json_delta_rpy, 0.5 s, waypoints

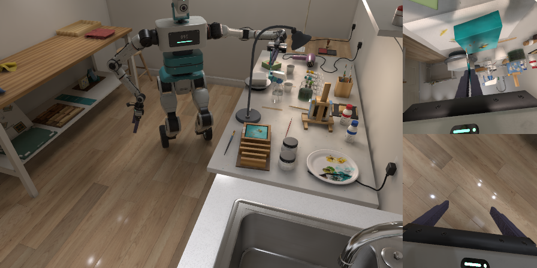R 49 -427 345, 0 -34 -94, -100 0 0, 128. L 330 544 867, 69 -57 -44, 64 77 0, 6. Base. Camera 1988 -335 1651, -78 18 -60, 24 97 -2

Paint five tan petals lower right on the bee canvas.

{"right": {"position": {"x": 0.5, "y": 0.0, "z": -0.1}, "rotation": {"roll": 0.0, "pitch": 0.2, "yaw": -0.5}}, "left": {"position": {"x": -2.4, "y": -1.5, "z": 0.0}, "rotation": {"roll": 0.2, "pitch": 0.9, "yaw": -0.2}, "grip": 0.00}, "base": {"forward": -0.6, "left": 0.0, "turn_left": 0.0}}
